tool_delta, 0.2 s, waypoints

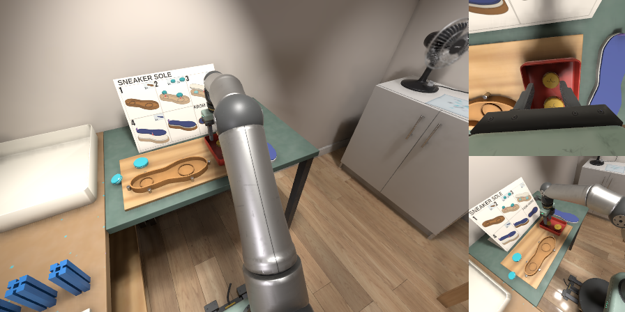R -68 504 702, 0 100 0, 90 0 43, 51. Camera 572, 0 66 75, 100 0 0

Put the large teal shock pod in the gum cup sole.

R504457484500500500519
